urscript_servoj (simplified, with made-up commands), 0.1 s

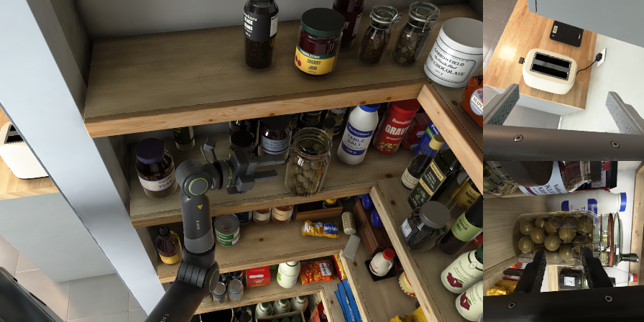R joints 67 -2 98 -44 -98 109, 681 -214 1416, 80 -54 -26, 21 -14 97, 44. L joints 31 130 99 -80 91 64, 380 550 1512, 45 47 -76, 80 -59 11, 110. Torso joints 828. Camera 191 -458 2130, 50 35 -79, 58 -82 0
right: servoj([1.1670, -0.0267, 1.7052, -0.7615, -1.7054, 1.9023])
right: rq_move(152)
left: servoj([0.5434, 2.2645, 1.7304, -1.3913, 1.5958, 1.1153])
left: rq_move(0)
set_torso([0.828])

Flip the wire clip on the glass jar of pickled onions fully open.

right: servoj([1.1801, -0.0609, 1.7544, -0.8006, -1.7544, 1.8592])
right: rq_move(60)
left: servoj([0.5491, 2.2592, 1.7309, -1.3953, 1.6013, 1.1149])
